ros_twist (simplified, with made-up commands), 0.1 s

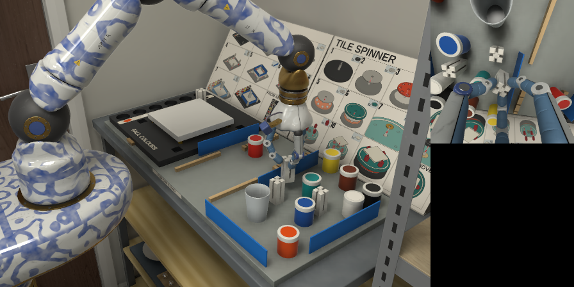R 531 -205 103, -1 1 -100, 32 95 0, 23, tips 0 -18 146, 17 10 146, -18 10 146. Base. Camera -85 -847 644, 47 73 -49, 83 -56 -3

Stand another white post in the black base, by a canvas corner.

twist: {linear: {x: -0.014, y: 0.073, z: 0.166}, angular: {x: -0.01, y: -0.02, z: 0.09}}
gripper: {position: 0.008}
thumb: {thumb_x: 0.000, thumb_y: 0.000, thumb_z: 0.000}
index: {index_x: 0.000, index_y: 0.000, index_z: 0.000}
middle: {middle_x: 0.000, middle_y: 0.000, middle_z: 0.000}
cmd_vel: {linear: {x: 0.000, y: 0.000}, angular: {z: 0.00}}
